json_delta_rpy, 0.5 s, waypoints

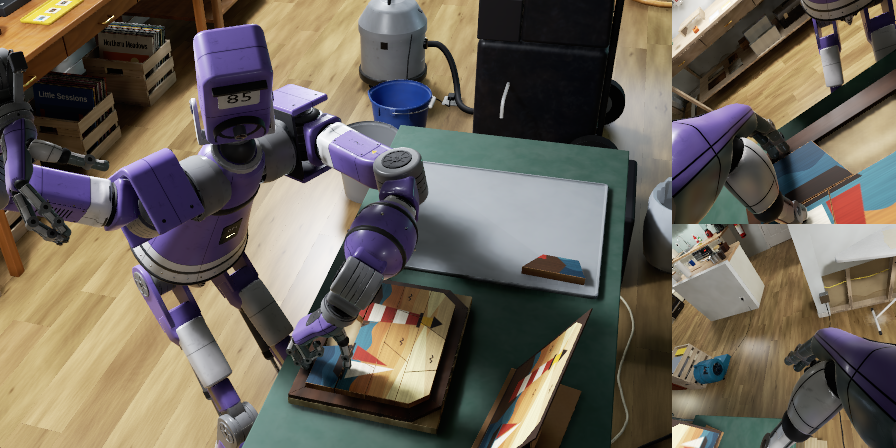R 326 -422 503, 62 53 -57, 40 -85 -35, 96, tips 15 -12 123, 21 106 124, 4 106 125, -13 107 122. L 460 -112 47, 16 8 -98, 85 49 18, 61, tips 14 -8 125, 23 -83 125, 6 -85 125, -10 -43 56. Base. Camera 1289 -814 1151, -60 54 -59, 69 72 -4

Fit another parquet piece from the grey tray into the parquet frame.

{"right": {"position": {"x": 0.2, "y": -0.3, "z": -0.1}}, "left": {"position": {"x": -1.6, "y": -0.6, "z": 15.0}, "rotation": {"roll": 0.1, "pitch": -0.1, "yaw": -0.1}, "grip": 0.73, "thumb": {"thumb_x": 1.0, "thumb_y": 2.1, "thumb_z": 0.0}, "index": {"index_x": 1.1, "index_y": -10.4, "index_z": 0.2}, "middle": {"middle_x": 0.2, "middle_y": -2.2, "middle_z": 0.1}, "ring": {"ring_x": 0.0, "ring_y": 1.0, "ring_z": 5.0}}, "base": {"forward": 0.1, "left": 0.0, "turn_left": 0.0}}
